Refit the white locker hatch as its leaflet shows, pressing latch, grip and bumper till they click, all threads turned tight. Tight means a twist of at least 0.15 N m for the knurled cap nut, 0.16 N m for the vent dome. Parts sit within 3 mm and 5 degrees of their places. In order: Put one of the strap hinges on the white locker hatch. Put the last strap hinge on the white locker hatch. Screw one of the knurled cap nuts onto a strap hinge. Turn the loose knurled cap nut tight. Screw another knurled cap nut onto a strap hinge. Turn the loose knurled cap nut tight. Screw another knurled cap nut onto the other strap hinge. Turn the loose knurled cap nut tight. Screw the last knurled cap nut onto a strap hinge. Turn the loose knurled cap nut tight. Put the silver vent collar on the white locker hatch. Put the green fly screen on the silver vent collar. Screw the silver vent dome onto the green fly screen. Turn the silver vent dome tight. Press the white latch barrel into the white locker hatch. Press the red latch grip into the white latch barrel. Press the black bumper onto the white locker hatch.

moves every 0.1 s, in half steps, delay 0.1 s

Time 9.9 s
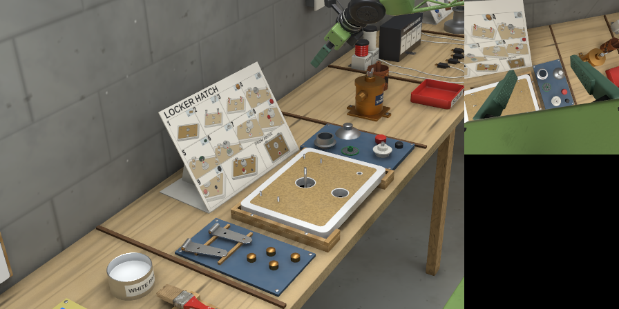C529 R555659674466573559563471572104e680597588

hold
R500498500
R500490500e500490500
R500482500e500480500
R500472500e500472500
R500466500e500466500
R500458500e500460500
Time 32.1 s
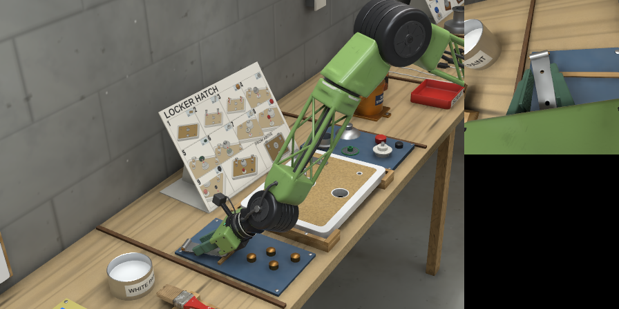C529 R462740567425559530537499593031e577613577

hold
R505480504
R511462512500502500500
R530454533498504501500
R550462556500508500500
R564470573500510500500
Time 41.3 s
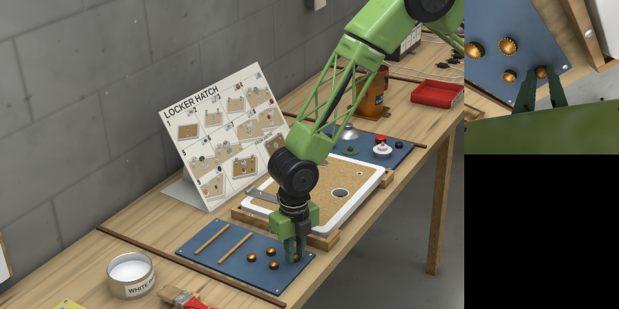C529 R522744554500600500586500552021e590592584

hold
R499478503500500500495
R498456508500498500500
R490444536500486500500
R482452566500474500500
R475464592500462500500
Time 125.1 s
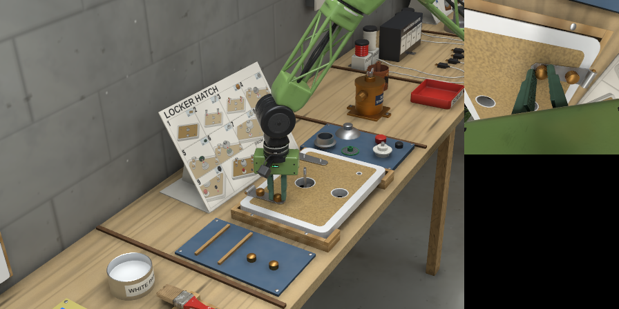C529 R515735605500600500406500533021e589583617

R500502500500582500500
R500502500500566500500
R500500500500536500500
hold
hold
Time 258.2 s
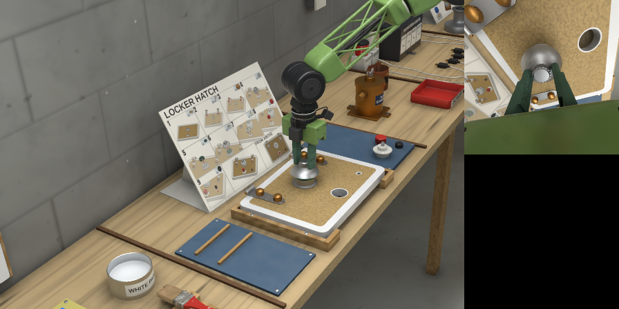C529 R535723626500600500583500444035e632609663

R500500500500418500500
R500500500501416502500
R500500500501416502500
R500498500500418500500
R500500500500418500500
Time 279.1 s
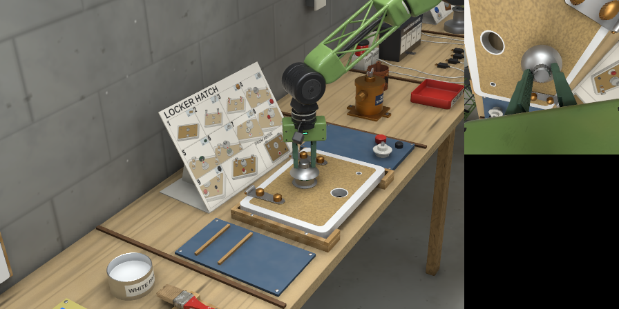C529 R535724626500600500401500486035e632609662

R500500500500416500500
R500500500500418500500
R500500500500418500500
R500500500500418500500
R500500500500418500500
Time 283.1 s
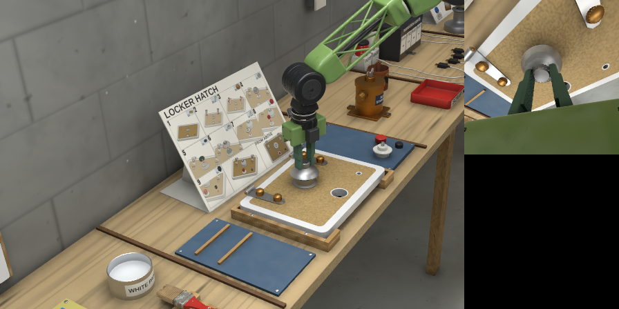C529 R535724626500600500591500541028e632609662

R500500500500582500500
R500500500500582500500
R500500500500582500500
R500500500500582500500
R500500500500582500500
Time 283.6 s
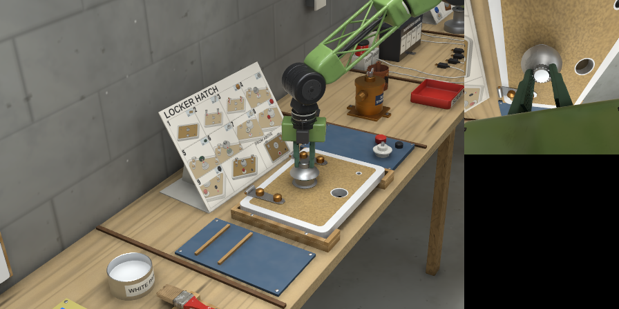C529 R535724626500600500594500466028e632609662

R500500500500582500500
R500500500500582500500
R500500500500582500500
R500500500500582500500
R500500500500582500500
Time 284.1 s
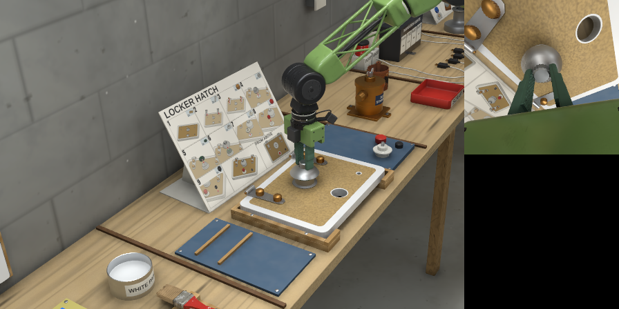C529 R535724626500600500544500410028e632609662

R500500500500582500500
R500500500500582500500
R500500500500582500500
R500500500500582500500
R500500500500584500500
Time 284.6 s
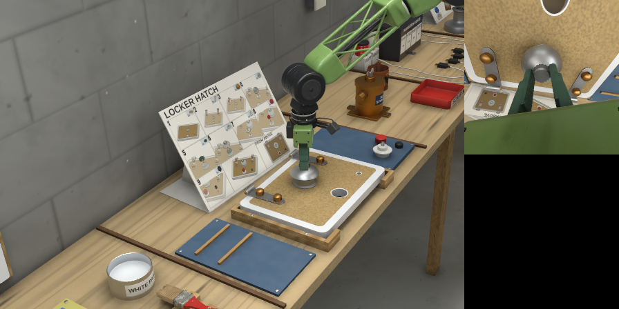C529 R535724626500600500469500405028e632609662

R500500500500584500500
R500500500500582500500
R500500500500582500500
R500500500500582500500
R500500500500582500500
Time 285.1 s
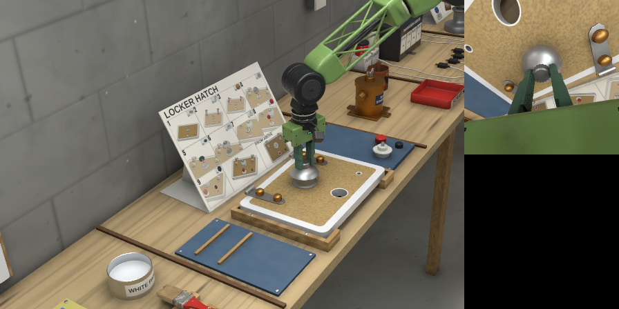C529 R535724626500600500411500454028e632609662

R500500500500582500500
R500500500500582500500
R500500500500582500500
R500500500500582500500
R500500500500584500500
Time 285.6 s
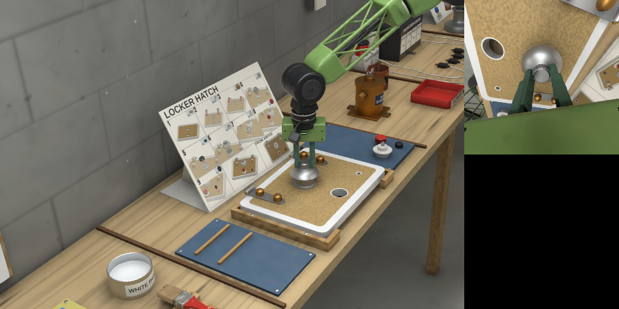C529 R535724626500600500404500528028e632609662

R500500500500568500500
R500500500500538500500
hold
hold
R500500500500504500513
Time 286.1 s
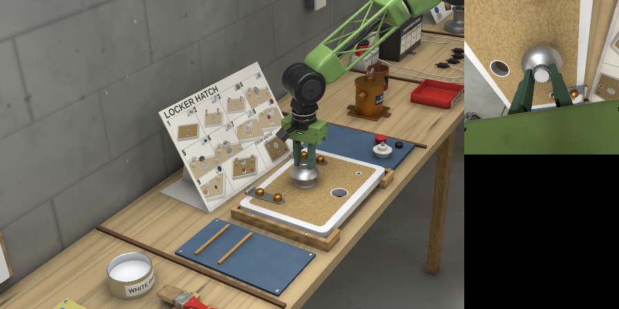C529 R535724626500600500416500555029e632609662

hold
R500500500500502500500
hold
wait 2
R505474504
R514450510
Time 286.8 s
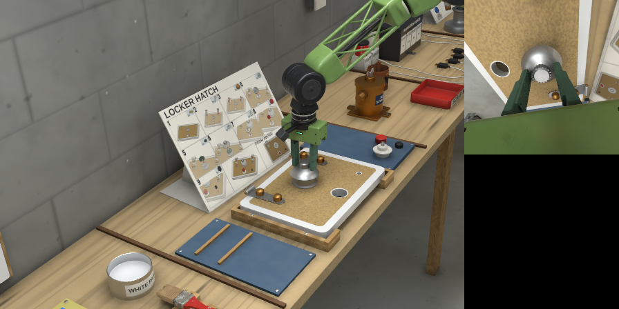C529 R535724626500600500417500556042e633608663

R542450530
R569472548500498500500
R586492560
R590504562500498500522
R590512562
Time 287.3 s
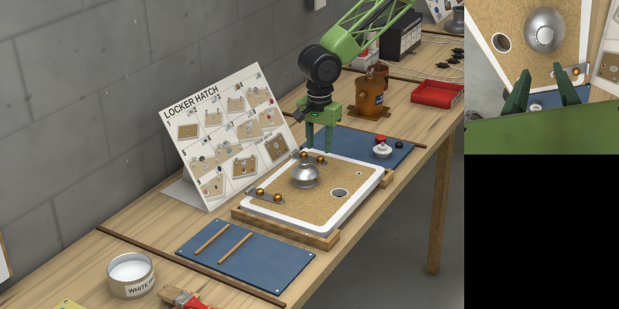C529 R550716638499600500417500555042e645589671

R590512562502496499500
R590512562
R589512560501496497500
R589512560
R588512559500498500500
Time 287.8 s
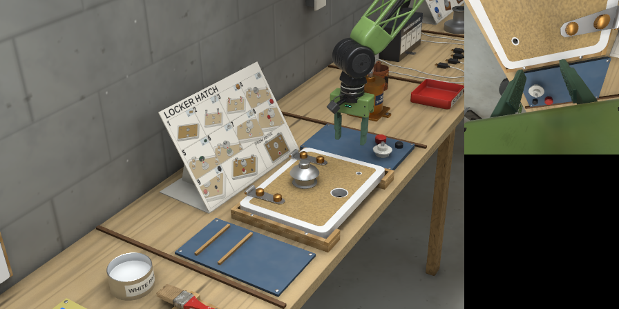C529 R574719655500600500415500553064e656575680

R581512556500498500500
R573510550
R560514542
R549514532
R529520521
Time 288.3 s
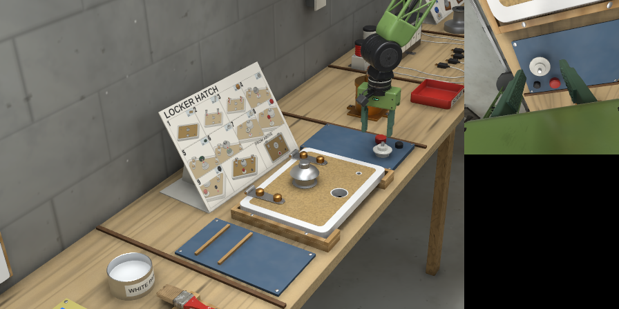C529 R593723669499600500414500552064e663568687

R514522510
R505516504
R503506501500498500500
R500500500
hold
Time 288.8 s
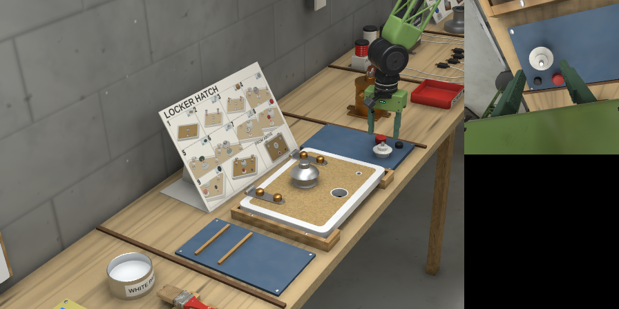C529 R597726671500600500414500551064e662569687

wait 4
R499500498
hold
hold
hold
R499522498502502499479
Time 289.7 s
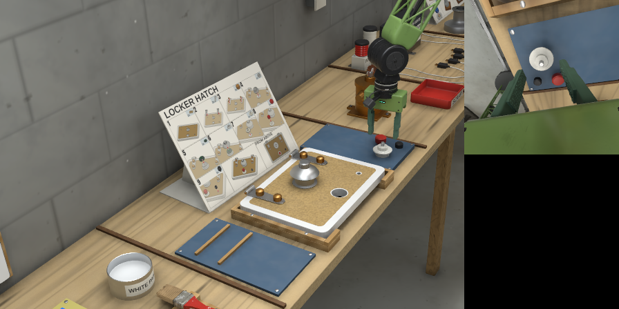C529 R596726671500600500414500551064e662569687

R499544498
R498550497
R500540500
R500530500
R500522500
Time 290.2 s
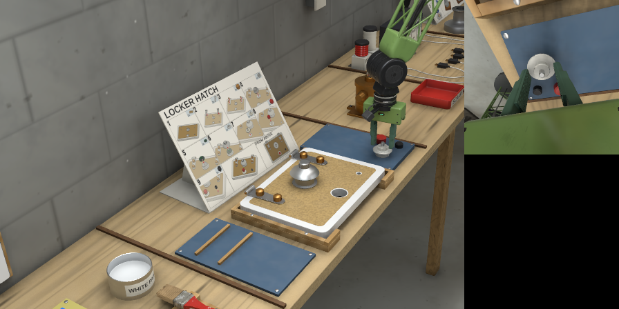C529 R596737670500600500414500552043e655575685

hold
R500504500
R500500500500500500460
R500500500500500500460
R500500500500500500460
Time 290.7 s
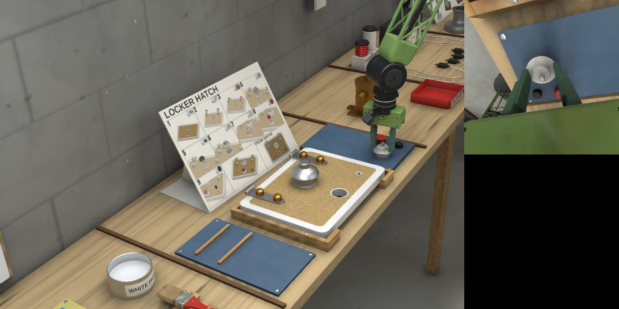C529 R596738670500600500414500552032e654576684

R500500500500500500468
hold
hold
hold
hold
R500478500
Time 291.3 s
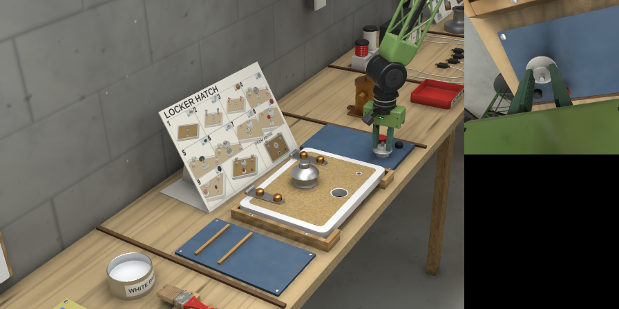C529 R596738670500600500414500552028e654576684

R496458493
R481448472
R461456447
R447470425
R439486413
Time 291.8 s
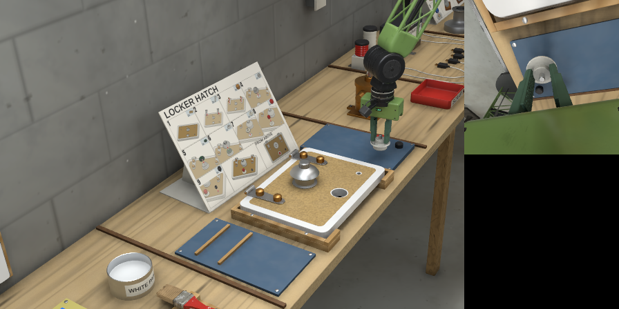C529 R591728662500600500414500552028e658574680

R435496411
R435496411498502501500
R437496410
R435498408
R437498410
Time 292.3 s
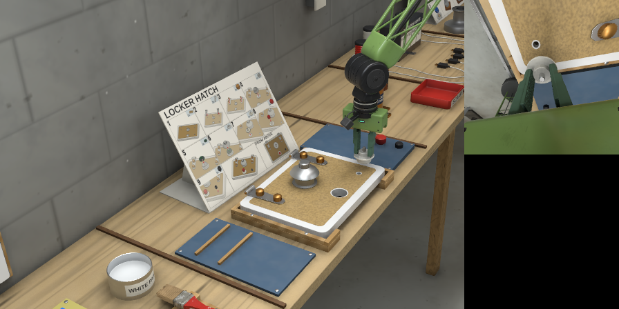C529 R574726638500600500415500553028e651584666

R439498413
R444496422
R451498432
R460504445
R468510456
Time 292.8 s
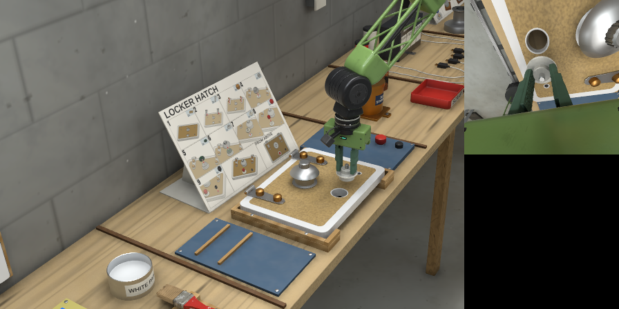C529 R560725616500600500415500553028e645597655

R479516473
R491518487
R498512497
hold
hold
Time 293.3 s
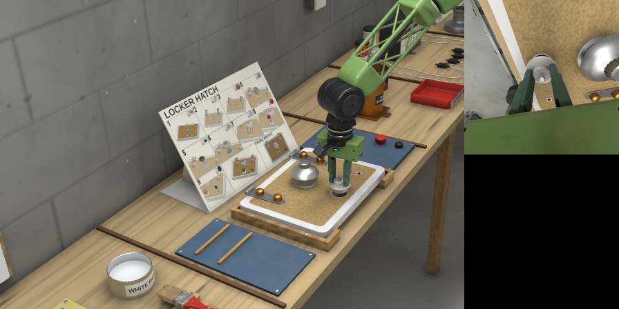C529 R556729611500600500415500553028e642601652

hold
hold
R500502500
R500508500
R500510500
R500510500
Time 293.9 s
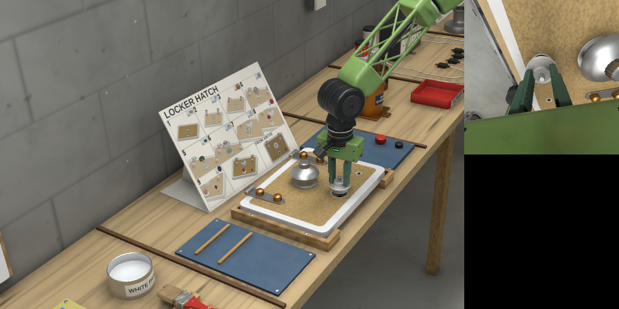C529 R556730611500600500415500553028e642602652

R500510500
R500512500
R500512500
R500500500
hold
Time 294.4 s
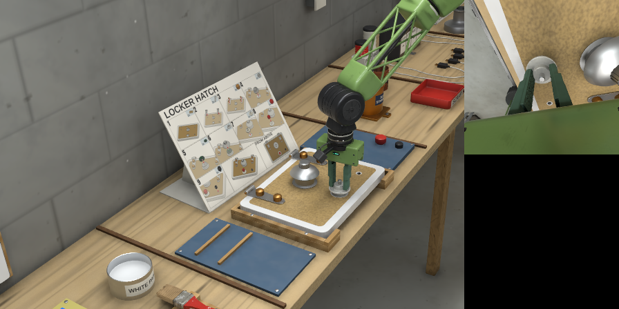C529 R556733611500600500415500553028e641603652

hold
hold
R500500500
hold
R500500500
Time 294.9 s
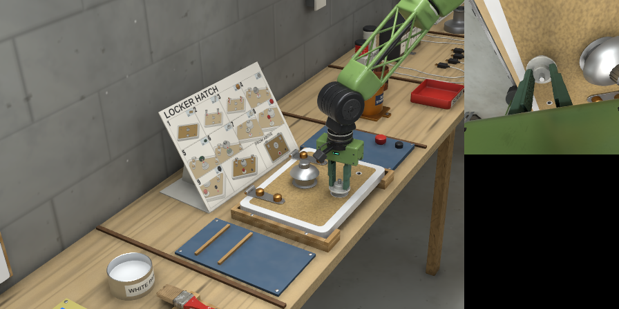C529 R556731611500600500415500553028e641602652

R500504500
R500508500
R500510500
R500508500
R500508500
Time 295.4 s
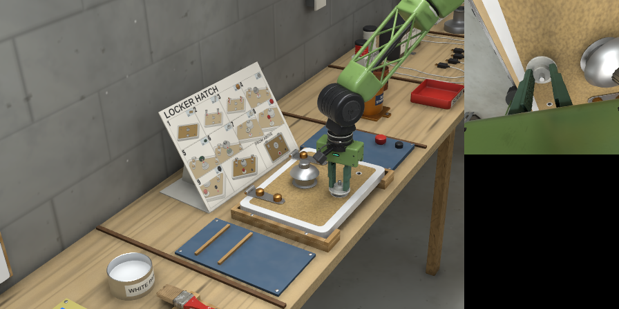C529 R556733611500600500415500553028e641603652

R500508500
R500508500
R500508500
R500508500
R500510500
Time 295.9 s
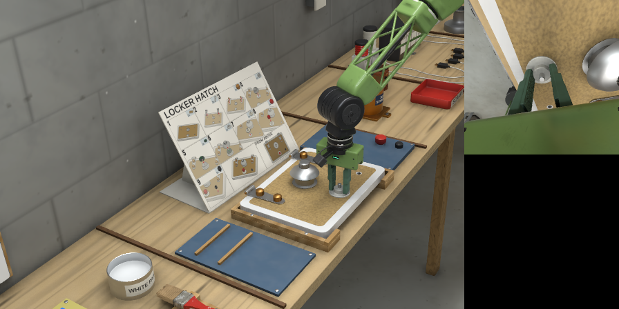C529 R556735611500600500415500553028e640604651

R500508500
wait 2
R500512500
R500518500
R500524500
R500530500
R500534500
R500538500
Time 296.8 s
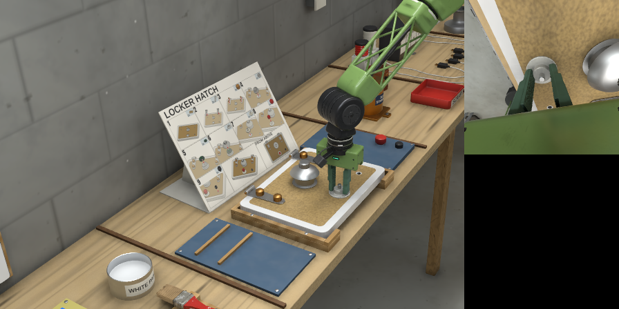C529 R556735611500600500415500552028e640604651

hold
R501540502
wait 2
R500530500
R500522500
R501510502
R501502502
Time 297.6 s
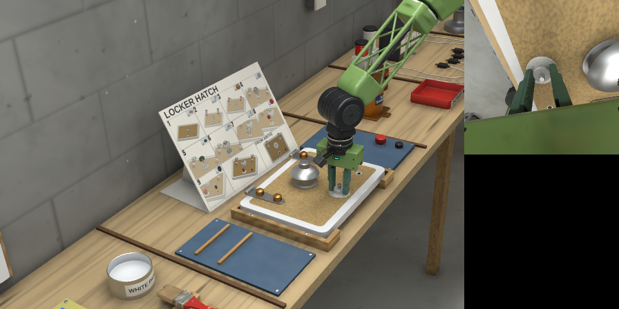C529 R556735611500600500415500552028e640604652

R501500502502500499500
hold
hold
R500500500502500499514
hold
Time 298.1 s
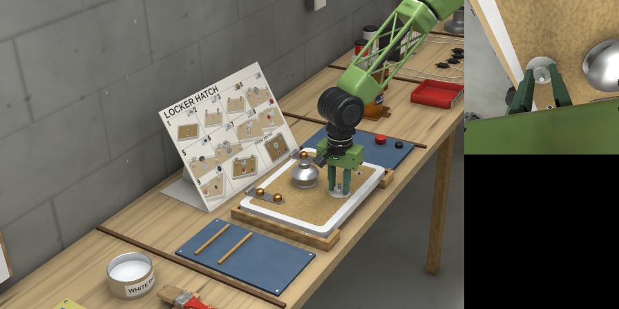C529 R556735611500600500415500552029e640604651

hold
hold
R500500500
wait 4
R501502502
hold
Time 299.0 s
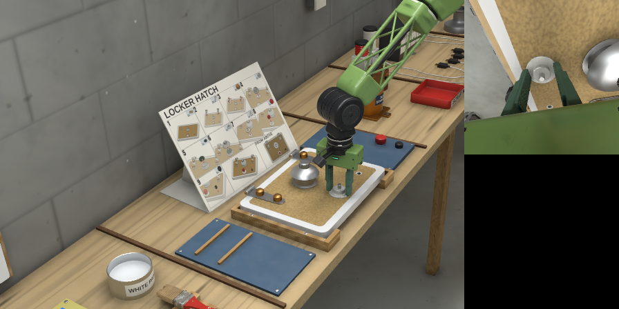C529 R556735611500600501415500552042e640604651

hold
hold
R507476510
R514456524
R530456552498502501500
R543478577
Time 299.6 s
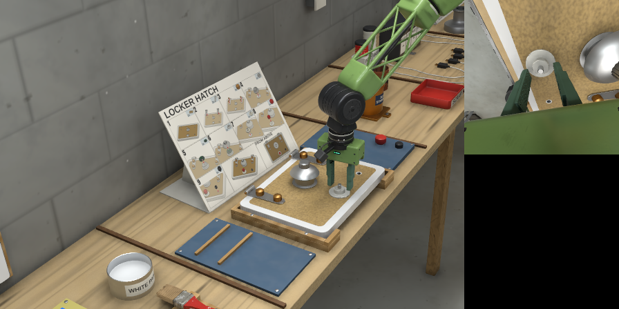C529 R558729615500600500415500552042e644597656

R553490592499504498500
R556494593502504499524
R554498594502504499500
R554498594
R555500595500504500500
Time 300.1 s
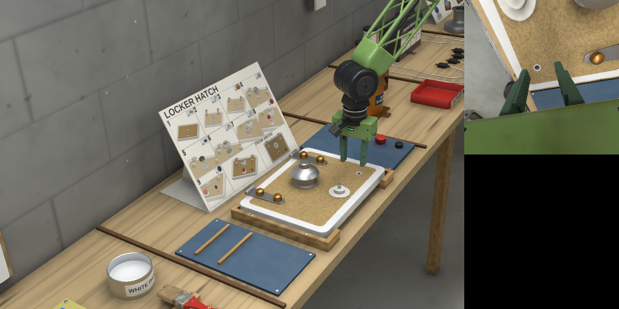C529 R572727639500600500417500555058e651583670

R554498594
R554498594502504499500
R554498594501504497500
R556498593
R553498592500504500500
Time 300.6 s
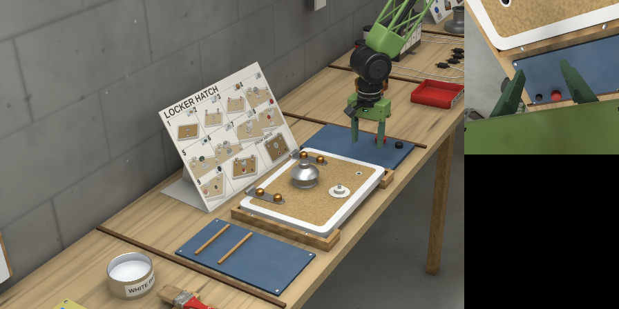C529 R586727665500600500419500558066e657573685

R547498584
R543500575
R537502562502502499500
R530506552
R520516533
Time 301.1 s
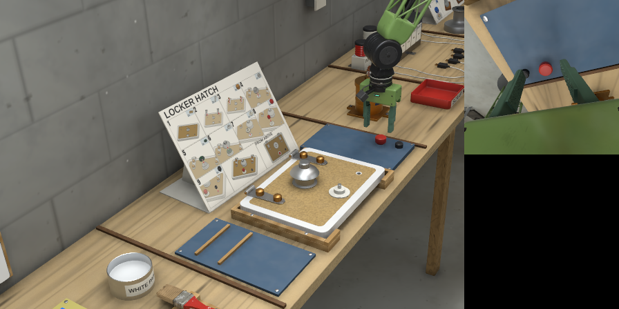C529 R597727686500600500420500560066e661568697

R510522518
hold
R500504500
hold
R500502500
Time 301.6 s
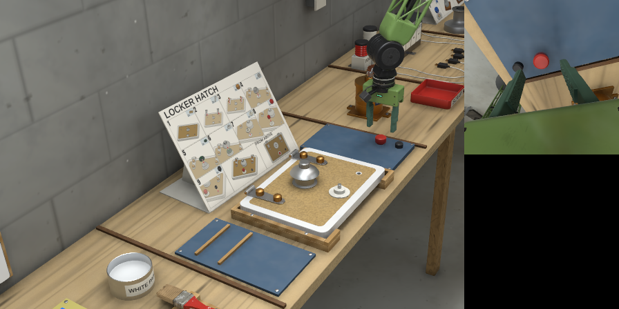C529 R599730689500600500420500560066e660569698

hold
hold
hold
R499522498500500500481
R498542497
R495550496
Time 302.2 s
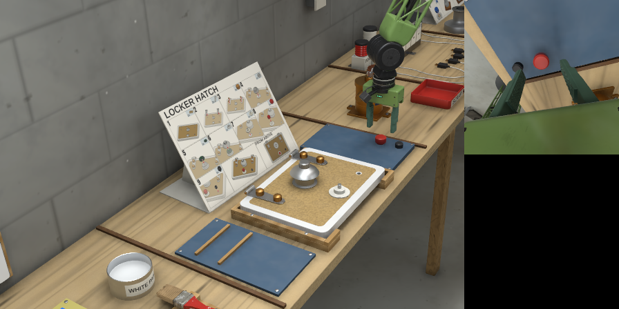C529 R599733689500600500420500560058e657572697

R499540498498500501500
R500532500
R500522500
R500510500
hold
